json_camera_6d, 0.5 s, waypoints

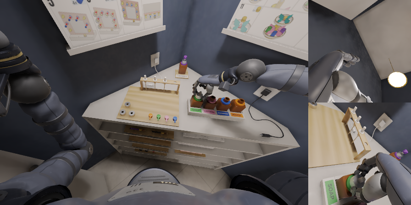R 233 -40 543, -2 62 78, -63 -62 47, 27, tips 16 25 125, 24 66 126, 6 68 126, -10 40 65, -21 39 59. L -232 -190 96, 62 -71 -33, 67 26 70, 96, tips 15 12 123, 21 -106 124, 4 -106 125, -13 -107 122, -28 -104 102. Camera 1392, 0 -62 -78
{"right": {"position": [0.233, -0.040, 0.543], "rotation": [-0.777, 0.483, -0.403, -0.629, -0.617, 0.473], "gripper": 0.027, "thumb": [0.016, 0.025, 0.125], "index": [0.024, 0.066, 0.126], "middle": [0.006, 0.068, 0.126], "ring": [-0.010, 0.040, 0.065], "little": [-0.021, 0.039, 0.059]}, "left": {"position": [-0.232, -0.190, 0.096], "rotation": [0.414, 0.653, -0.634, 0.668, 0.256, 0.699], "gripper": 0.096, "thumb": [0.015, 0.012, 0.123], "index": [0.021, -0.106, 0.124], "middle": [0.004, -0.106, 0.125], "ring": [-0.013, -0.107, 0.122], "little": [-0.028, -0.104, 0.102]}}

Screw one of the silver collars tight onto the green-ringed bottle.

{"right": {"position": [0.233, -0.039, 0.543], "rotation": [-0.850, 0.403, -0.340, -0.527, -0.670, 0.523], "gripper": 0.011, "thumb": [0.017, 0.046, 0.118], "index": [0.022, 0.055, 0.122], "middle": [0.006, 0.058, 0.121], "ring": [-0.010, 0.040, 0.060], "little": [-0.020, 0.040, 0.054]}, "left": {"position": [-0.232, -0.190, 0.096], "rotation": [0.413, 0.653, -0.635, 0.668, 0.256, 0.698], "gripper": 0.096, "thumb": [0.015, 0.012, 0.123], "index": [0.021, -0.106, 0.124], "middle": [0.004, -0.106, 0.125], "ring": [-0.013, -0.107, 0.122], "little": [-0.028, -0.104, 0.102]}}
